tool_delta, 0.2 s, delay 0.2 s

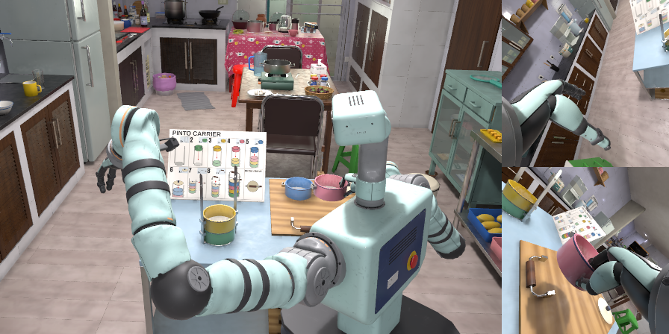R 361 803 1470, -23 94 26, -65 -35 68, 0, tips 12 33 103, 19 43 105, 5 44 105. L -256 468 827, 0 100 0, 74 0 -67, 81, tips 13 10 103, 18 -89 104, 3 -90 105. Base. Camera 988, 1 43 90, 100 -3 0

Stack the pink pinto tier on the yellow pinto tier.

R567567457499503491500t506532482i496483491m498481487 L500500500500500500500 B500500500
